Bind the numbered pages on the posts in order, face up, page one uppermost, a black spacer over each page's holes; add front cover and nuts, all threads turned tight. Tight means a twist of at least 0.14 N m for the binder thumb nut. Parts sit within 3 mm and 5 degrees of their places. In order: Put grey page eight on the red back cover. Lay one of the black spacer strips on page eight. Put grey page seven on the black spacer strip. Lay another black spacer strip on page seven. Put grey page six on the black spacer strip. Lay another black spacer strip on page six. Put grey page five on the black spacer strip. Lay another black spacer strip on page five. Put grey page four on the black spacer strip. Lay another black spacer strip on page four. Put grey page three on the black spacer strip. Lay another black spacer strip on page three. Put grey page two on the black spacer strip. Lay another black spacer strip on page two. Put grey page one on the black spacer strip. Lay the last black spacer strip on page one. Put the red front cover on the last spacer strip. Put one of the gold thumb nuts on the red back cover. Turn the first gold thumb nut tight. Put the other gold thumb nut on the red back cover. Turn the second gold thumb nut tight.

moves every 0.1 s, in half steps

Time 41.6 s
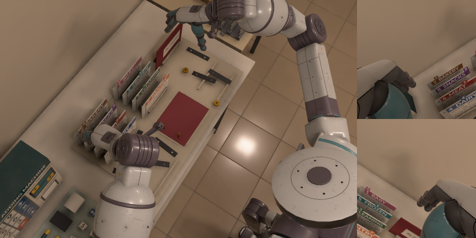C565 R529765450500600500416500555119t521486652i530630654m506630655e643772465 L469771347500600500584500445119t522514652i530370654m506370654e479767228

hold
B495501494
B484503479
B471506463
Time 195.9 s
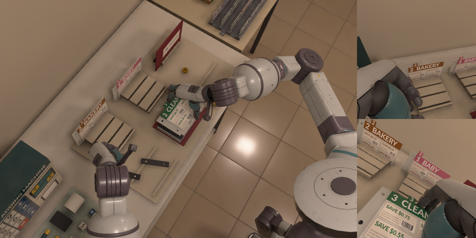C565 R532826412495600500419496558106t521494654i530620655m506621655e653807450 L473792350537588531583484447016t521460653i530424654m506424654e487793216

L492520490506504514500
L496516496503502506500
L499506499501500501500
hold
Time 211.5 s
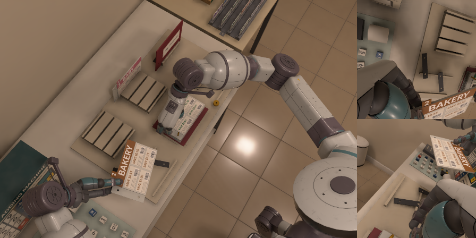C565 R517822387500600501441500419002t521547654i530570655m506569655e628808443 L471790324593524527526404493000t521453653i529432654m506433653e486791218

R487496469500532500500t501460502i500541502m500547501 L459458411507478504500
R486502468500536500500t500458499i499533500m501536499 L456454409507478504500e531478421
R484504470500536500500i500524497 L457456413506478503500
R486504471499536501500t500487498i500512498m500510498 L465464428504482501500
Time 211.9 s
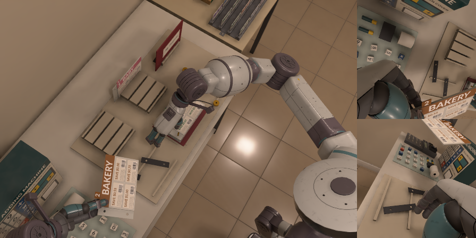C565 R514822380500600501422501437087t521502654i530610655m506610655e627807443 L462780306587524543530405493000t521453653i529432654m506433654e492787202

R486504471499536501500 L475476447503488503500
R486504468500536500500e493488499 L487488472501494501500
R484504470501536501500e487484496
R484502470501536501500e483488495
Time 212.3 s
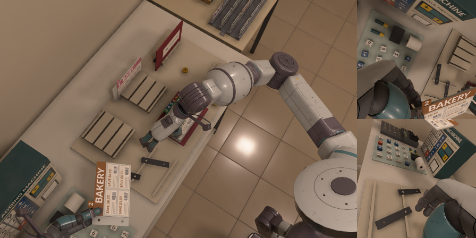C565 R511823373500600501408500461094t521500653i530614655m506615654e625804443 L459778301585525547531405494000t521453653i529432654m506433654e494786197

R486504468499536501500e480492493
R486504468500536500500
R486502468500534500500
R486502468500534500500 L500500500
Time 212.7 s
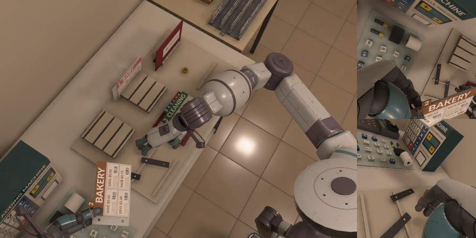C565 R508823367500600500401500483094t521500653i530614655m506615654e619802440 L459778301585525547531405494000t521453653i529432654m506433654e494786197

R484504470501536501500
R484504470501536501500
R486508471500532500500
R490518478500524500500
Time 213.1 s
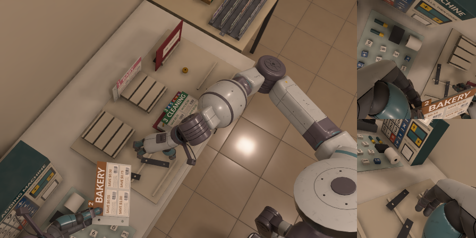C565 R504825360500600500401500511094t521500653i530614655m506615654e611801436 L459778301585525547531405494000t521453653i529432654m506433654e494786197

R494526486500516500500
R498520493
hold
Lt499490497
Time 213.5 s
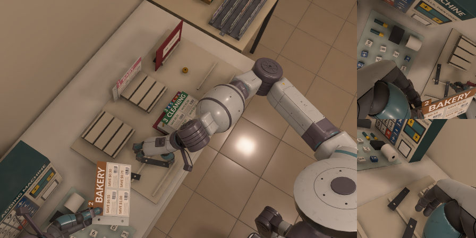C565 R504828359500600499401500516094t521500653i530614655m506615654e609803434 L459778301585525547531405494000t521453653i529432654m506433654e494786197

hold
R500502500
R501512501503502500500e501498501
R500522503e503502503
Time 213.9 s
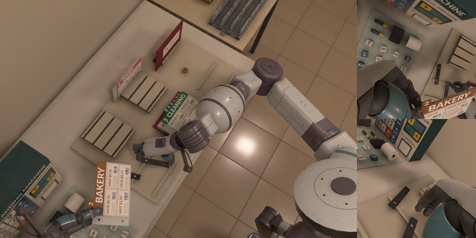C565 R504830359500600501401500517094t521500653i530614655m506615654e609803434 L459778301585525547531405494000t521453653i529432654m506432654e494786197

R500528503
R500532500
R500530500
R500524500
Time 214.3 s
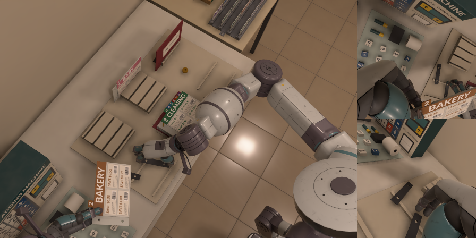C565 R504836360500600501401500517094t521500653i530614655m506615654e609806435 L459778301585525547531405494000t521453653i529432654m506432654e494787197

R500518500
R500512500
R501508501
R501506501
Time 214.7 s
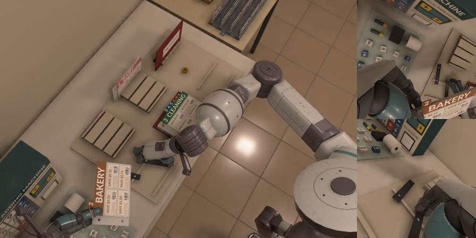C565 R504838359500600501401500517094t521500653i530615655m506616654e610808435 L459778301585525547531405494000t521453653i529432654m506432654e494786197

R500506500i500501500
hold
hold
Rt500502500i500501500m500498500
R500502500t500505500m500495500
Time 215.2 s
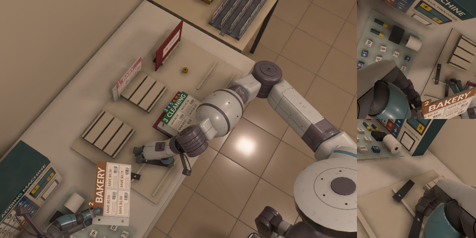C565 R504838359500600501401499517095t521500653i530616655m506615654e610808435 L459778301585525547531405494000t521453653i529432654m506432654e494787197

Rt500508500m500491500
Rm501500500
Rt500504500i500496500m500499500
Rt500509500i500493500m500498500
Rt500511501i500492501m500495500
R499500501
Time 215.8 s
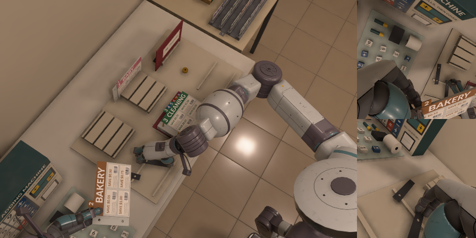C565 R504838359500600501401500517088t521505653i530614655m506613654e610808434 L460778301585525547531405494000t521453653i529432654m506432654e494786197

R499500501
R499496501
R501480501
R503464506500504500500e499474504
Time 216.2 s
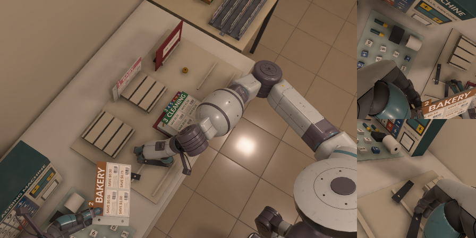C565 R504836360500600501401500517075t521513654i530609656m506609654e610807435 L459778301585525547531405494000t521453653i529432654m506432654e494787197

R513454531500512500500t500507499i500495499m500495500e515470513
R527454560500522500500t500496499i500505499m500499500e534474522
R529466564500524500500t500496499i500503499m500497500e535478524
R516484536t500495500i500499500
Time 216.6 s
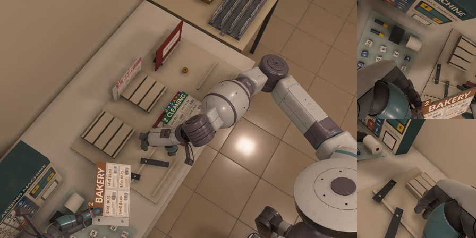C565 R508827369499600501404499530074t521513653i530610655m506606654e615802438 L460778301585525547531405494000t521453653i529432654m506432654e494786197

Ri500496500
Ri500496500
Rt500503500i499500500
Rt500499500i500501500
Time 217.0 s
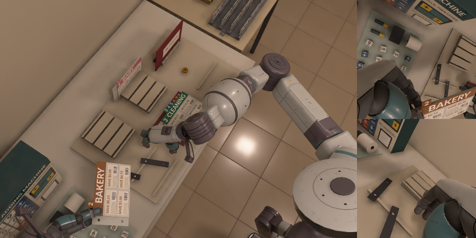C565 R509827370500600501405500531073t521512653i530606655m506605654e616801439 L459778301585525547531405494000t521453653i529432654m506432654e494787197

Rt500498500i500500499m500501500
R497492492501496501500t500494500i500503500m500505500
R490482478503490503500t500491500i500506500m500508500
R484482461503484506500t500491500i500508500m500509500
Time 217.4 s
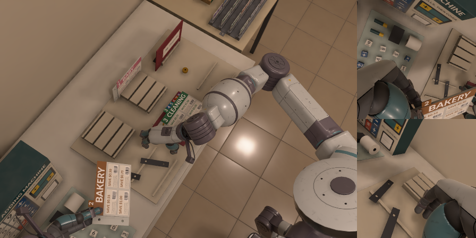C565 R508825369499600502404498528082t521507653i530610655m506609654e614800438 L459778301585525547531405494000t521453653i529432654m506432654e494787197

R479492446505478507500
R482510451505478507500t500497500
R487524469503486506500
R494522489500494503500
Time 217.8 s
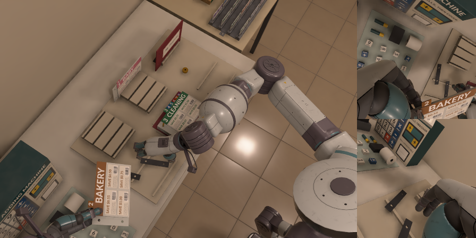C565 R504826359494600505401493514093t521501653i530615654m506615654e610802435 L459778301585525547531405494000t521453653i529432654m506432654e494787197

R498510496
hold
hold
R499514501e506504503
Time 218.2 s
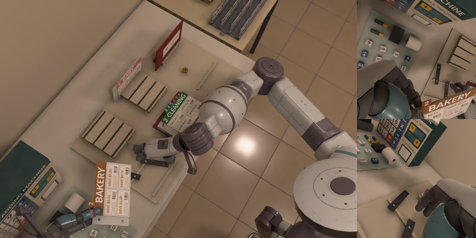C565 R504828359494600504401493513094t521501653i530615654m506615654e610803435 L459778301585525547531405494000t521453653i529432654m506432654e494787197

R499528501e507508504
R499534501499500501500
R500534500
R500528500
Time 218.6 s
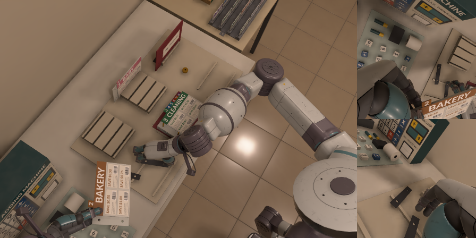C565 R503833359493600504401493513094t521501653i530615654m506615654e611806436 L459778301585525547531405494000t521453653i529432654m506432654e494787197

R501522499
R501518499
R500514500
R500510500
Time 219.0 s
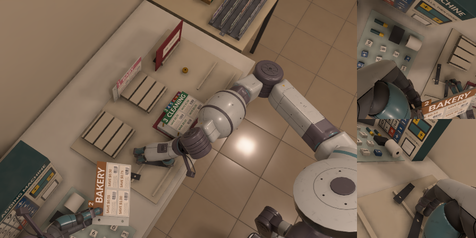C565 R504838359493600504401493513093t521501653i530615654m506615654e612809436 L459778301585525547531405494000t521453653i529432654m506432654e494787197

R500506500
R500504500
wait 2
Rt501502499i500499500
R501502499t500506499
Rt500509500
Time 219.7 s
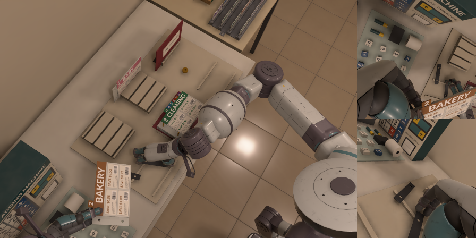C565 R504839359493600504401492513091t521504653i530615654m506615654e612810435 L459778301585525547531405494000t521453653i529432654m506432654e494787197

hold
Rt500504500i500497500m500498500
Rt501508501i500494501m500497501
Rt501510501i500493501m500496501
Ri500493501m500496500
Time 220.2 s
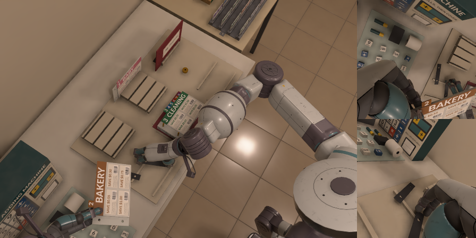C565 R504839359493600504401492513088t521506653i530613655m506615655e612810436 L460778301585525547531405494000t521453653i529432654m506432654e494787197

Rt501511500
Rt500510500i500496500m500497500
Rt500511500i500495500
hold
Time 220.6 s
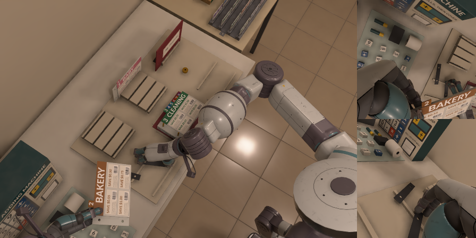C565 R504838359492600504401492513083t521509654i530610655m506614655e612810436 L460778301585525547531405494000t521453653i529432654m506432654e494787197

hold
R499500501
R499494501
R499476501
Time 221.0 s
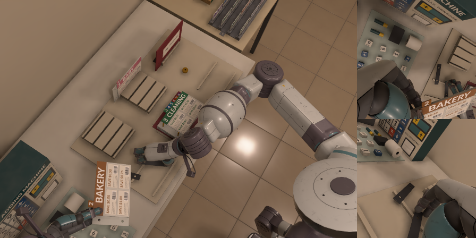C565 R504838359493600503401492513080t521511654i530611655m506612655e612809436 L459778301585525547531405494000t521453653i529432654m506432654e494787197

R503460506500502497500
R516452533500512497500e512464514
R530454562497526497500e532466524
R538460583496534496500e545474527
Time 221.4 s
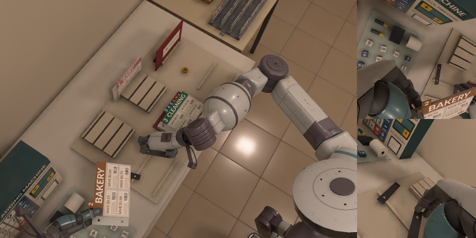C565 R507829366495600503403494523080t521511654i530612655m506611655e615803438 L459778301585524547531405494000t521453653i529432654m506432654e494787197

R541468591497536494500e551480527
R542472594497538494500e552480526
R540478587497536494500e545482522
R532490566497528494500
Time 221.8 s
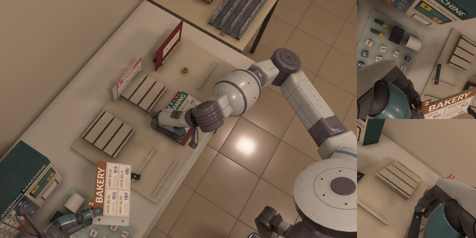C565 R517823386499600500413499550080t521511654i530612655m506611655e626799444 L460778301585525547531405494000t521453653i529432654m506432654e494787197

R519504544498518496500
R508506524
R502504507
hold
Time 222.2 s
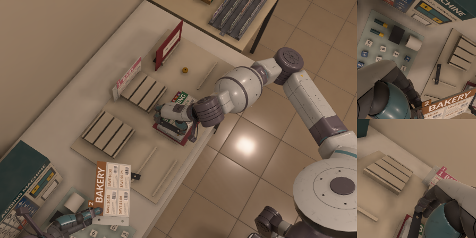C565 R519823390500600500416500554080t521511654i530612655m506611655e629800445 L459778301585525547531405494000t521453653i529432654m506432654e494787197

hold
R503504503497506500500
R504506504494510503500
R506508503490510505500
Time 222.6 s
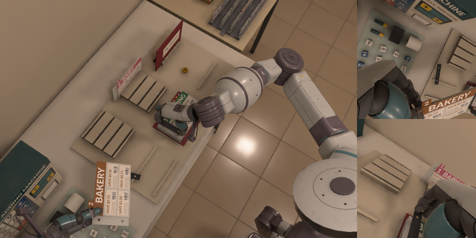C565 R519824391498600497419500558080t521511654i530612655m506611655e629801445 L459778301585525547531405494000t521453653i529432654m506432654e494787197

R506508503490510505500
hold
hold
hold
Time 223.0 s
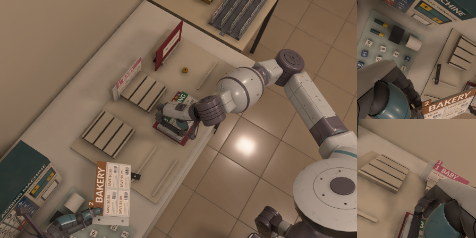C565 R520825391497600494421501561080t521511654i530612655m506611655e631803445 L459778301585525547531405494000t521453653i529432654m506432654e494787197

hold
R500500500499500501500
R501500501
R501506501
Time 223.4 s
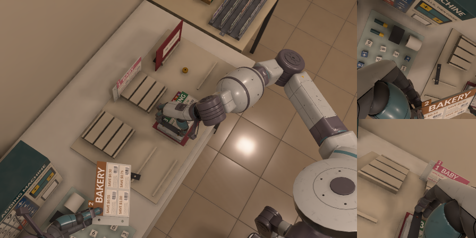C565 R520825391496600493421501561080t521511654i530612655m506611655e632803445 L459778301585525547531405494000t521453653i529432654m506432654e494787197

R501510499
R501514499
R500514500
R500514500
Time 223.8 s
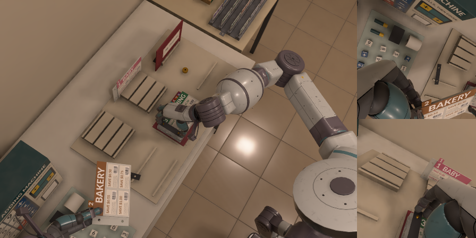C565 R520828391496600493421501561080t521511654i530612655m506611655e632805445 L459778301585525547531405494000t521453653i529432654m506432654e494787197

R500512500
hold
hold
hold
hold
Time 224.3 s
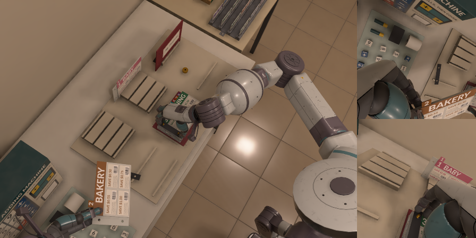C565 R520829391496600493421501561080t521511654i530612655m506611655e632806445 L459778301585525547531405494000t521453653i529432654m506432654e494787197

R500506500
R500512500e504500501
R500514500
R500512500
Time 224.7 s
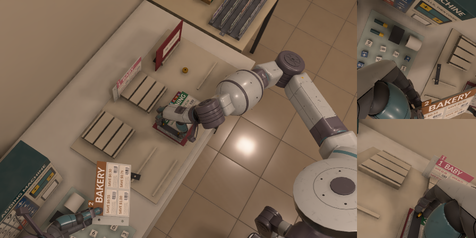C565 R520831391496600493421501561080t521511654i530612655m506611655e633806445 L459778301585525547531405494000t521453653i529432654m506432654e494787197

hold
hold
hold
Rt501500501i499500501m500504500
R500502500t501486500i499508501m500513500
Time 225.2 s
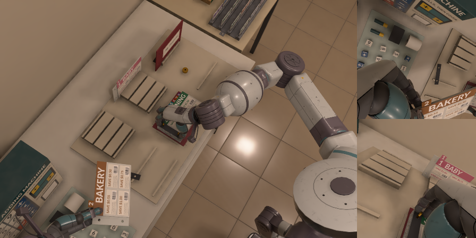C565 R520832391496600493421501561080t521512654i530612655m506611654e633806445 L459778301585525547531405494000t521453653i529432654m506432654e494787197

R499500501t501478499i500513500m500518500
R499500501t500478497i500515498m500517500
R500494500i500509498
R501470501i500504499m500502500
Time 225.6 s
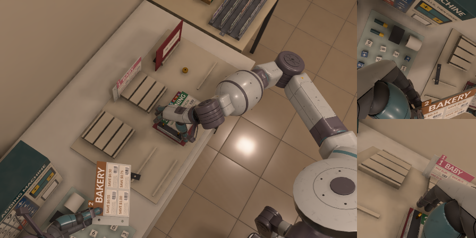C565 R520831391496600493421501561119t521488652i530629654m505631655e633806445 L459778301585525547531405494000t521453653i529432654m506432654e494787197

R500442500 L503500503
R500414500e486452501 L512508522500506500500
R501398499e482440500 L524520546500512500500
R500390500e480438498 L536532570500516500500
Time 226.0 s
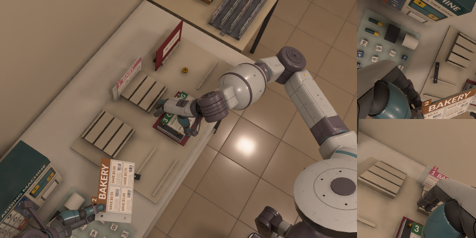C565 R520814391496600493421501561119t521486652i530629654m505631655e630797445 L462780306587525543531405492000t521453653i529432654m506432654e493787200

R501394499501498501500e481442497 L542538584500518500500
R501402490506490511500e493452499 L546538593500520500500
R505420480512482516500e507466504 L547536591500518500500
R509444475514476521500 L551532589500516500500
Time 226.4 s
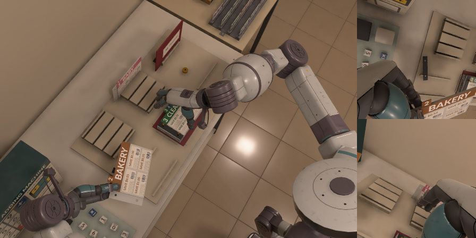C565 R520794389490599497417493555119t521486652i530629654m505631655e628787445 L472788324592525531529405488000t521453653i529432654m506432654e488791212

R509466475515474522500 L554526589501514499500
R507486477515474522500 L557520589501508499500
R506494478512476522500 L558512588500504500500e486504555
R505498486508484515500 L561508588e488500552
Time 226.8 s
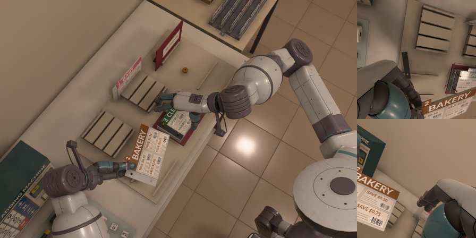C565 R521789384474596505411474537119t521486652i530629654m506631655e634789447 L484793342594524524528405486000t521453653i529432654m506432654e484793225

L562506586e489502554
L559506583e490504556
L555506579
L546504566
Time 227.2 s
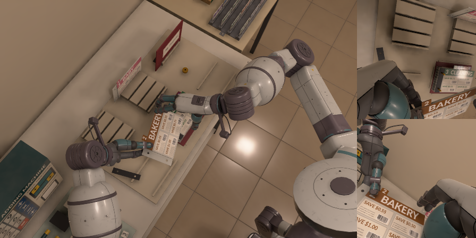C565 R521789383471596506411471534119t521486652i530629654m505631655e635789448 L496794358594525523528405486000t521453653i529432654m506432654e482794238

R499504499501498501500 L536504546
R495516490506490508500 L520502523
R492532485511482515500
R488544489508486512500
